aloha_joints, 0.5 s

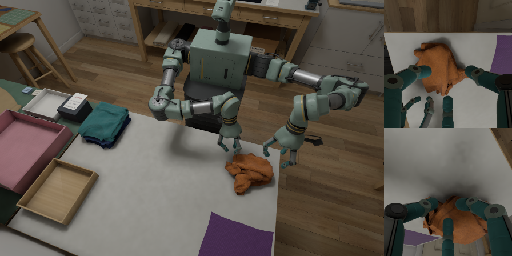R joints 85 -3 -82 107 101 -108 39, 415 166 60, 29 27 -92, -25 95 20, 32, tips 0 -26 145, 20 11 145, -20 12 145. L joints 115 59 -94 106 -120 119 37, 480 330 191, 17 0 -99, 86 49 15, 59, tips 0 38 147, 32 -19 147, -32 -19 146. Torso joints 260. Base. Camera 911 119 863, -56 -17 -81, -28 96 0
[2.011, 1.022, -1.643, 1.851, -2.096, 2.070, 0.649, 0.42, 0.000, 0.038, 0.147, 0.032, -0.019, 0.147, -0.032, -0.019, 0.146, 1.478, -0.045, -1.433, 1.864, 1.755, -1.887, 0.680, 0.22, 0.000, -0.026, 0.145, 0.020, 0.011, 0.145, -0.020, 0.012, 0.145, 0.260, 0.000, 0.000, 0.000]

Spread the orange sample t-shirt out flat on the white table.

[2.018, 1.018, -1.643, 1.846, -2.095, 2.077, 0.644, 0.42, 0.000, 0.038, 0.147, 0.032, -0.019, 0.147, -0.033, -0.019, 0.146, 1.455, -0.101, -1.497, 1.857, 1.626, -1.917, 0.846, 0.27, 0.000, -0.027, 0.146, 0.023, 0.014, 0.147, -0.023, 0.014, 0.147, 0.257, 0.000, 0.000, 0.000]
